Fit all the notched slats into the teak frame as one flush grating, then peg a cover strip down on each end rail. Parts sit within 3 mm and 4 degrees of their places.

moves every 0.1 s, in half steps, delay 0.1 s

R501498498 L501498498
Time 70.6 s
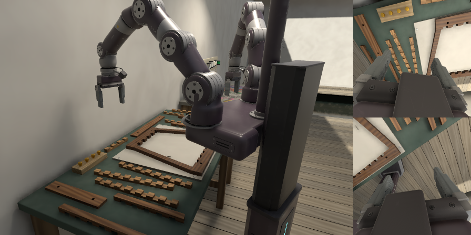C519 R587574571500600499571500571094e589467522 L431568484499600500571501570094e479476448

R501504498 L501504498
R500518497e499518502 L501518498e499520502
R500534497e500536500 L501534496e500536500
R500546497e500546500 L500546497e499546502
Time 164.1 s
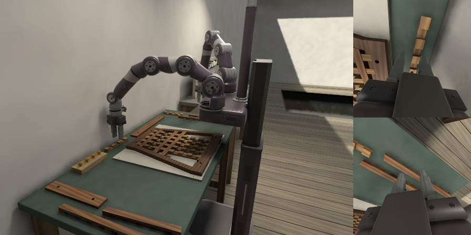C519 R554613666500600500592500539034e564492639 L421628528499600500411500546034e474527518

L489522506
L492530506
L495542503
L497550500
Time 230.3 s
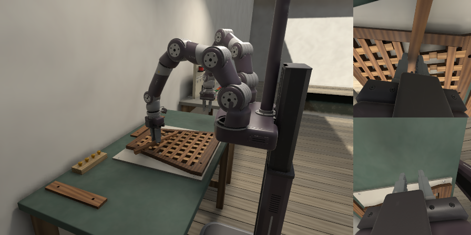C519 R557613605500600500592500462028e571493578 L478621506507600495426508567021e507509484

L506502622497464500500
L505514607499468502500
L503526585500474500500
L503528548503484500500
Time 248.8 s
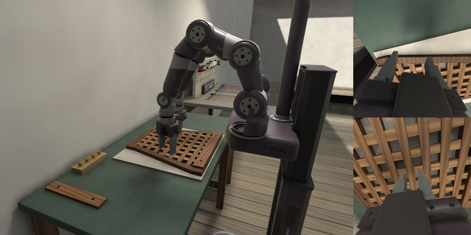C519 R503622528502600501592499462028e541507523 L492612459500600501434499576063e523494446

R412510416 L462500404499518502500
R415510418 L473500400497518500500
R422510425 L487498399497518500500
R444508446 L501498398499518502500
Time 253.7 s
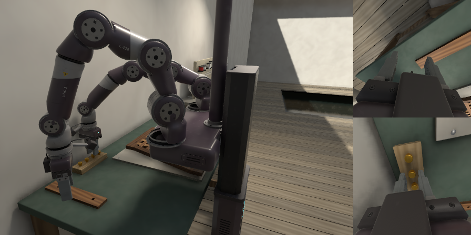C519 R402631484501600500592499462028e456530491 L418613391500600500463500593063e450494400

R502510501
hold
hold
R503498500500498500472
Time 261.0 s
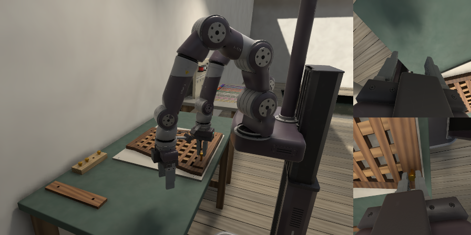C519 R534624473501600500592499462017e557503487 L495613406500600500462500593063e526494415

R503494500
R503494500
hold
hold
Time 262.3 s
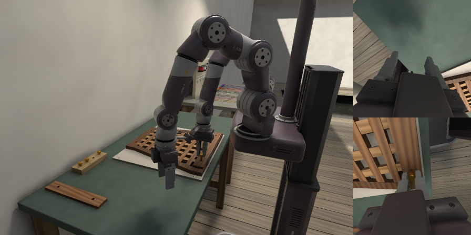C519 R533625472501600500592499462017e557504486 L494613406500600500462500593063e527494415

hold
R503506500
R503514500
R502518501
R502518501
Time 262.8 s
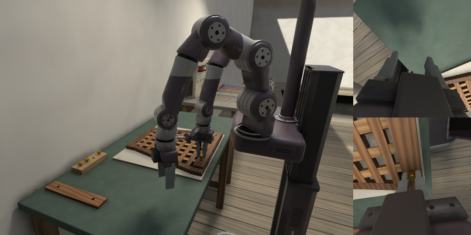C519 R533627472501600500592499462017e556505486 L495613406500600500462500593063e527494415

R503518503
R504516501
hold
R504502501
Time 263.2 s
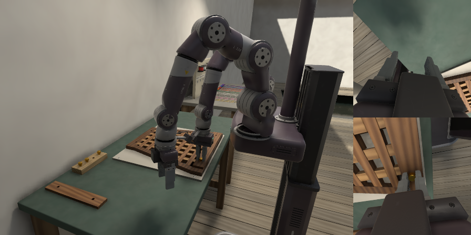C519 R533631472501600500592499462017e555508485 L494613406500600500462500593063e527494415

hold
hold
R504500501500500500510
R504500501500500500508
R502500501
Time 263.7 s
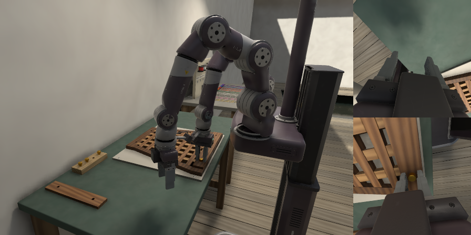C519 R533631472500600500592500462027e555509484 L494613406500600500462500593063e527494415

hold
hold
hold
R503486503 L490502499500508500500
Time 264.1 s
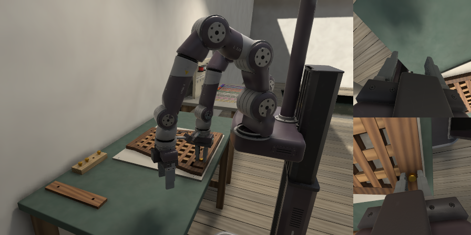C519 R533631472501600500592500462025e554509484 L494613406500600500462500593063e527494415

R502470510 L471506494500516500500
R499448538 L440514487500534500500
R495432570 L411520481499550502500
R496430597 L394524479499558502500
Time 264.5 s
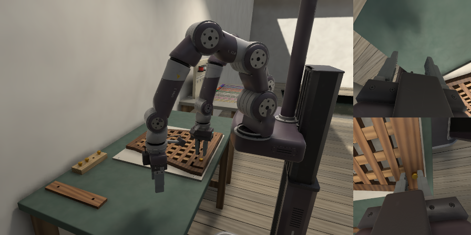C519 R533623478500600500592500462025e557503488 L485615404500600500480500598063e522498414

R498440612 L388526477499560502500
R500464616 L391528477500560503500
R504486617 L399530476500556503500
R507496617 L426524481500540503500
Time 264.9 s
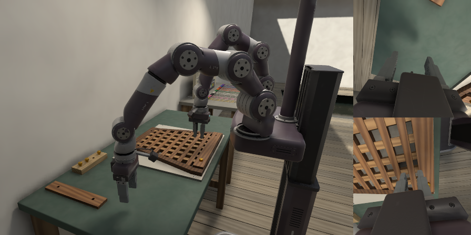C519 R532613501500600499592499462025e561493505 L461621399501600500524500597063e509512411

R510498617 L457514489500524503500
R517500618 L483502496497512503500
R521500619
R525500617
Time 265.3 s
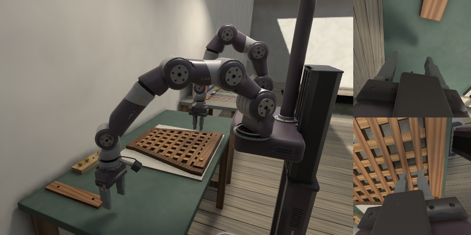C519 R534613525500600499592499462025e562492520 L452624397500600499540501592063e503521410

R528500614
R535500612 L502500501
R542498610
R552498608
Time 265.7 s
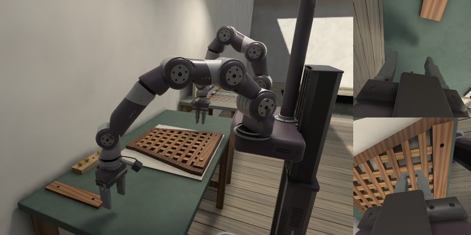C519 R542613552500600498592499462025e567492538 L452625397500600499539501592063e503521410

R559500604
R565500599
R573500593
R581500583
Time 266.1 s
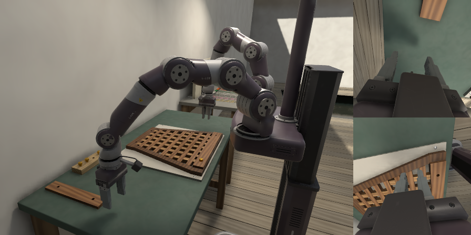C519 R555613573500600499592500462025e575493551 L452624397500600499539501592063e503521410

R583500572
R566500552
R543500529
R521500513
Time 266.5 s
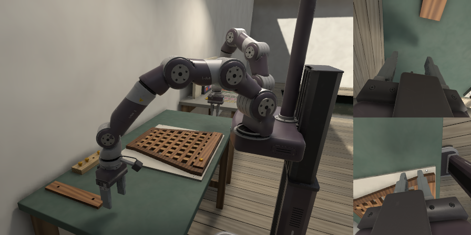C519 R568613584500600499592500462025e584493557 L452624397500600499539501592063e503521410

hold
L501498498
hold
hold
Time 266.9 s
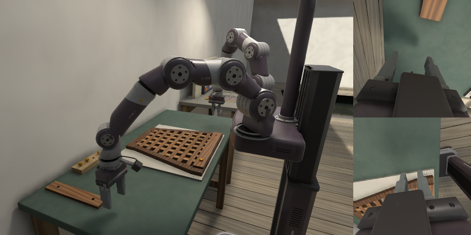C519 R569613584500600499592500462025e584494558 L452624397500600499539501592063e503521410

hold
B503500500
B512499500
B525497500
B537495500
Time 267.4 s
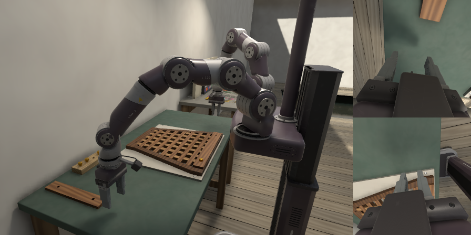C519 R567613585500600500592500462025e579494560 L450624398499600499539501592063e498521412

B547494499
B554493499
R499500502 B558493499
B557493500
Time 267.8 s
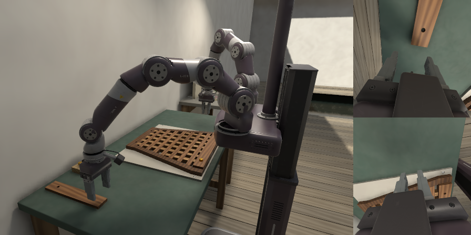C519 R550613595500600500592500462025e565494568 L434624408499600499540501592063e484521420

B554493500
B548494499
B539495499
B528497500
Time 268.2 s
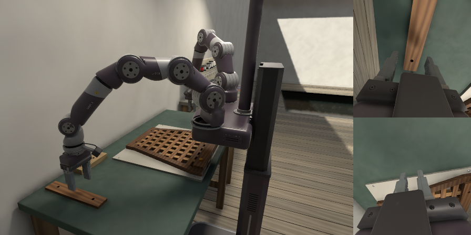C519 R528613608500600499592499461025e542493581 L411625421500600499540501592063e460521434

B515498500
L505496497502500501500
hold
hold
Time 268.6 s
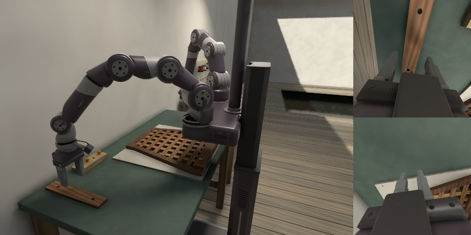C519 R523613611500600499592499461025e539493583 L406625424500600499540501592063e457521436

hold
hold
hold
hold
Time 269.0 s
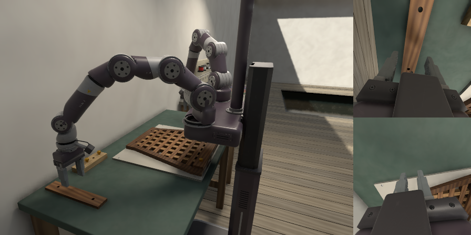C519 R523613610500600499592499461025e538494584 L406624423499600499540501592063e457521436

hold
L500524503
L495554506
L493570505
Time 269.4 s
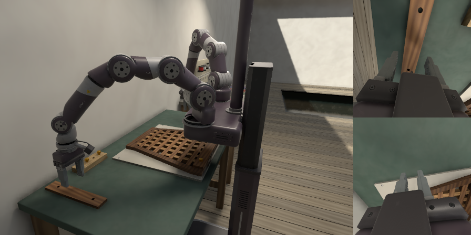C519 R524613610500600500592500461025e538493583 L406628424500600499540501592063e455526436

L496568502
L503550500
L506526500
L503508500
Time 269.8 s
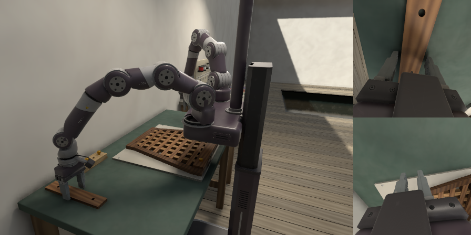C519 R523613610500600500592500461025e538493583 L405640424500600499540501592063e453534436

hold
hold
L502498501500500500460
L503498500500500500460
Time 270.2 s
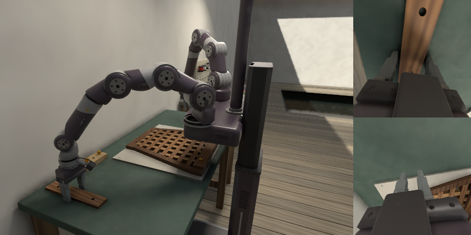C519 R523613610500600499592500461025e538493583 L405642424499600499540501592063e453535436

L503498500500500500460
L501498498500500500490
L501498498500500500490
L503498500500500500490
L502498501
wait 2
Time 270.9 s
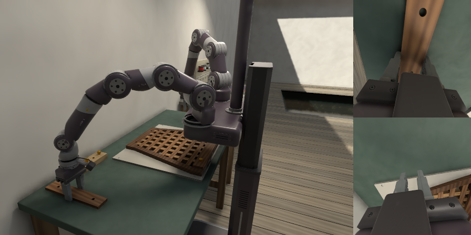C519 R523613610500600500592500461025e538493583 L405642424500600499540501592050e453535436

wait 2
L503486500
L503472500
L505448510500496500500
L510430525500492500500
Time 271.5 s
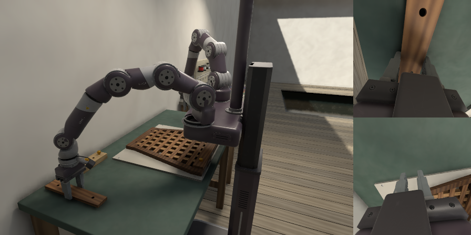C519 R523613610500600500592500461025e538493583 L405639424500600499540501592050e453533436

L524424555500480500500
L536432584500470500500
L544454602501464498500
L546478606501462498500
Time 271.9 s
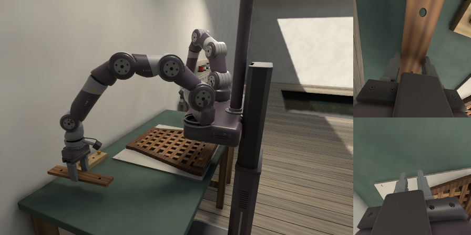C519 R523613610500600500592500461025e538493583 L409625435499600499527502596050e458518443

L546492606501460498500
L546498606501462498500
L545498607503462500500
L545498607503460500500
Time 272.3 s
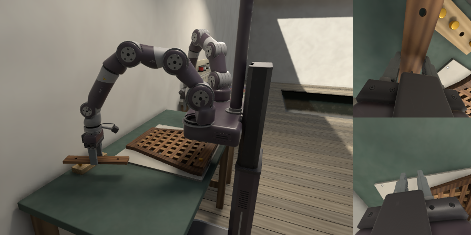C519 R523613610500600500592500461025e538493583 L419622458499600498498501600050e462511456

L546498606501460498500
L547500607500462500500
L546500606502462501500
L545498607503462500500
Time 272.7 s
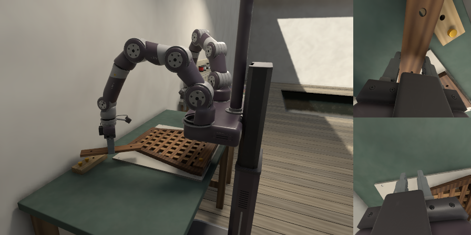C519 R523613610500600500592500461025e538493583 L428622481499600498469501595050e467508470

L545498607503460500500
L546500606503460500500
L546500606503462500500
L543498606503462500500
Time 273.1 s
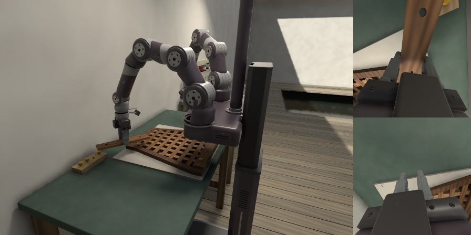C519 R523613611500600499592500461025e538493583 L439623507499600499440500580050e474509488

L545498607503460500500
L545500607503460500500
L544504605500462500500
L544512602500464500500
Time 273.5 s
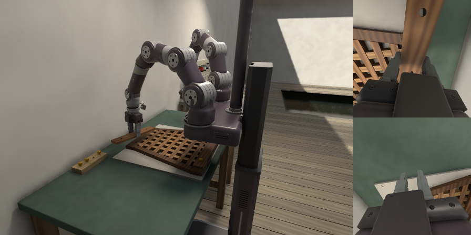C519 R523613611500600499592500461025e538493583 L447623527499600499422500562050e479511497

L538528591503468500500
L529540570504474501500
L518536540503484500500
L507524514
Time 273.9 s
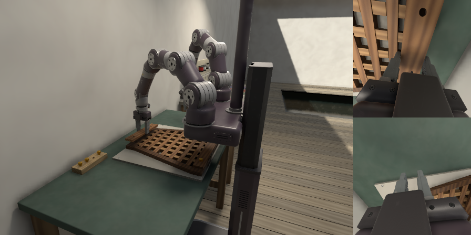C519 R523613611500600499592500461025e538493583 L456629548499600499409500541050e484522510

hold
hold
L503498497
hold
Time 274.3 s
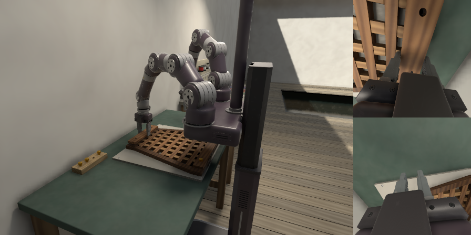C519 R523613611500600499592500461025e538493583 L456632549500600500408500540050e483523511

hold
hold
L498498496
hold
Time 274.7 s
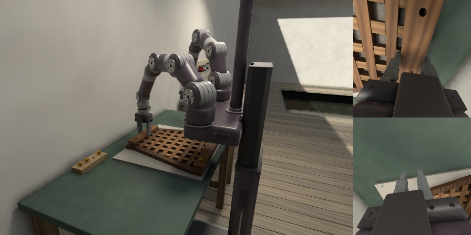C519 R523613611500600499592500461025e538493583 L456632549499600500408500540050e483523511

hold
hold
L500502497502498501500
L498506496
L500508497
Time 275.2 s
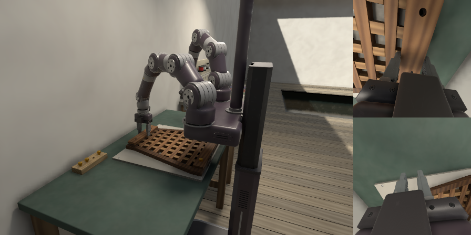C519 R523613611500600499592500461025e538493583 L456632548499600500408499539050e483523510

L500506497
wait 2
L501498498
hold
L501498498500500500510
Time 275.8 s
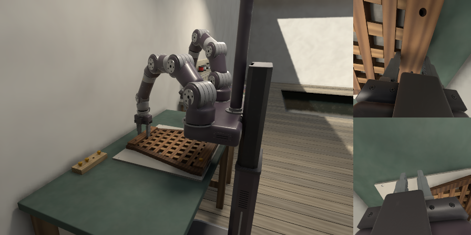C519 R523613611500600499592500461025e538493583 L455634548499600500408499539050e483525511

L501498498500500500509
hold
hold
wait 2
L501484496
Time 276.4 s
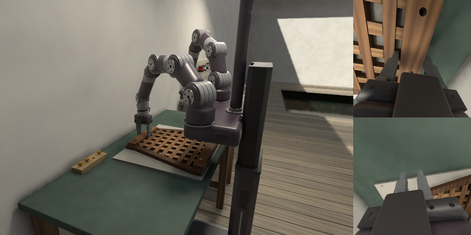C519 R523613611500600499592500461025e538493583 L455634548499600500408499539059e483525511

L497468492
L483452474
L464446450500500500471
L444460425
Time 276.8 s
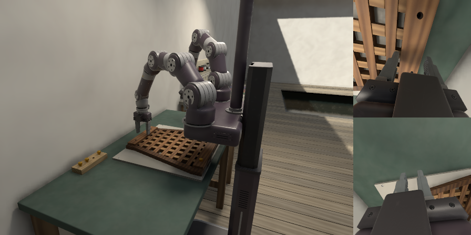C519 R523613611500600499592500461025e538493583 L454628546499600500408499539059e483520508

L429482407
L423496399
L422498398
L423498399
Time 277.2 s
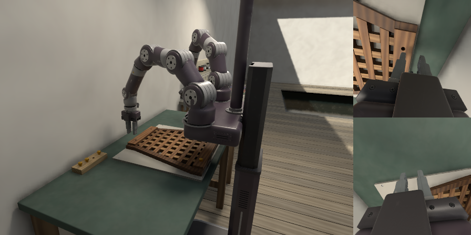C519 R523613610500600499592500461025e538493583 L439623528499600501408499539030e475514497

L425500398
L423500396
L422500398
L422504398
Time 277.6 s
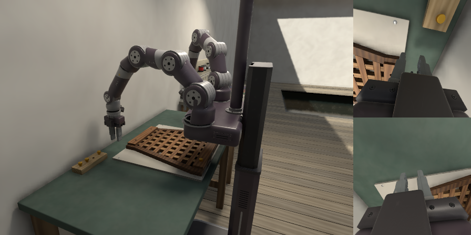C519 R523613611500600499592500461025e538493583 L420623504500600501408499539030e463516481

L423506399
L425508401
L428508406
L447506430
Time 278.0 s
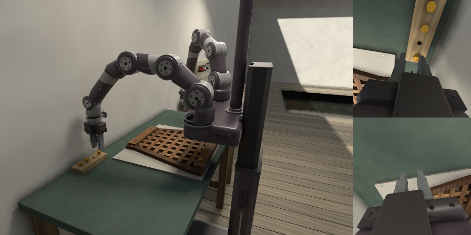C519 R523613610500600499592500461025e538493583 L406624486500600500408500539030e456521471

L470502458
L487500481
hold
hold
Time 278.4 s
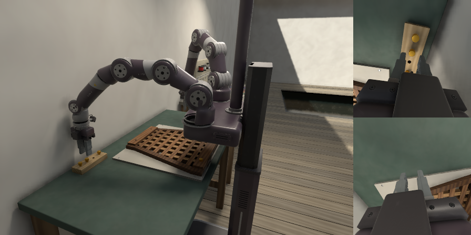C519 R523613610500600499592500461025e538493583 L397625475499600500408500539030e453526465

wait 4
L503498500
hold
hold
hold
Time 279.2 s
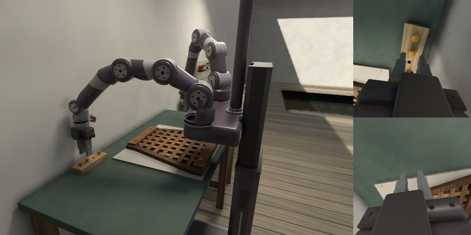C519 R523613610500600499592500461025e538493583 L397625475499600500408499539030e453526466

L503512500
L503524500500502500500
L503532500
L501530498
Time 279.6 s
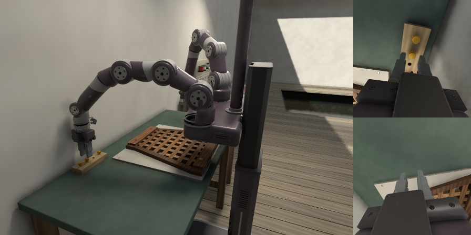C519 R523613610500600499592500461025e538493583 L398628476499600500408500540030e452528466

L501524498
L501512498
hold
hold
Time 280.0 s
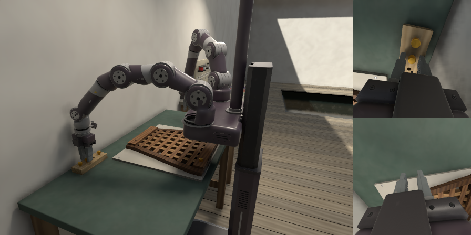C519 R523613610500600499592500461025e538493583 L398633476499600500408500540030e451532466

L501498498500500500471
hold
hold
hold
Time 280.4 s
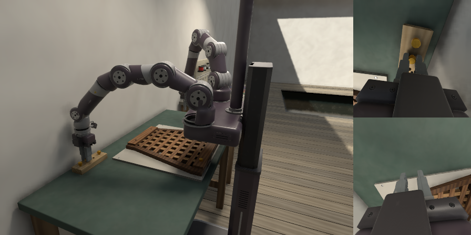C519 R523613610500600499592500461025e538493583 L398633476500600499408500540017e451533466

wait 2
L503488500
L503472500
L506448502
L511430509
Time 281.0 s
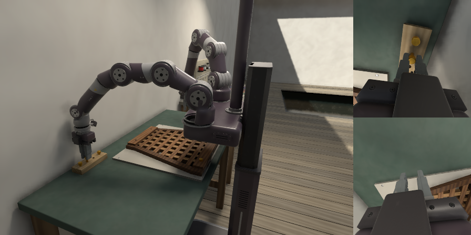C519 R523613610500600499592500461025e538493583 L398629476499600500408500540017e452530466

L531428532
L555440556
L573464574
L581486583
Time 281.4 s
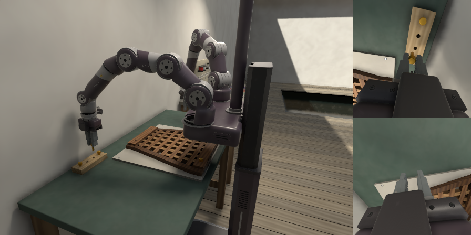C519 R523613610500600499592500461025e538493583 L408615487499600499408499540017e460514472

L584498586
L584500586
L584498586
L583498585
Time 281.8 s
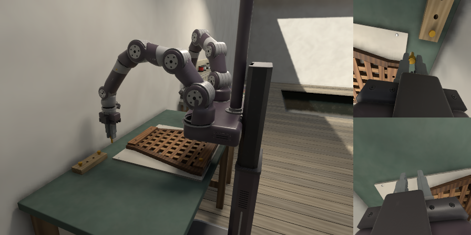C519 R523613611500600499592499461025e538493583 L424615503499600499408499540017e467510480

L586500585
L583504585
L570516571
L555528553
